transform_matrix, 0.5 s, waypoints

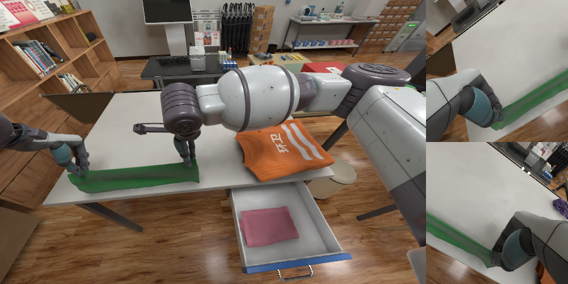R 520 53 920, -32 -1 -95, 95 0 -32, 0, tips 19 44 154, 25 65 155, 6 63 154. L 519 417 924, -33 0 -94, -94 0 33, 0, tips 20 -46 154, 27 -66 155, 5 -63 154. Base. Head -6 49. Camera 225 -8 1350, 66 -6 -75, -10 -100 0
right matrix: -0.001 0.948 -0.317 0.520 1.000 -0.002 -0.009 0.053 -0.009 -0.317 -0.948 0.920; gripper: 0.000; thumb: 0.019 0.044 0.154; index: 0.025 0.065 0.155; middle: 0.006 0.063 0.154
left matrix: -0.002 -0.944 -0.329 0.519 -1.000 0.001 0.003 0.417 -0.002 0.329 -0.944 0.924; gripper: 0.000; thumb: 0.020 -0.046 0.154; index: 0.027 -0.066 0.155; middle: 0.005 -0.063 0.154
base: 0.000 0.000 0.000
head: -0.098 0.851

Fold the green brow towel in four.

right matrix: -0.002 0.931 -0.364 0.557 1.000 -0.001 -0.007 0.053 -0.007 -0.364 -0.931 0.889; thumb: 0.024 0.074 0.142; index: 0.029 0.044 0.146; middle: 0.007 0.057 0.150
left matrix: -0.002 -0.928 -0.372 0.556 -1.000 0.000 0.004 0.418 -0.003 0.372 -0.928 0.891; thumb: 0.025 -0.077 0.141; index: 0.028 -0.047 0.147; middle: 0.006 -0.054 0.149
head: -0.099 0.852
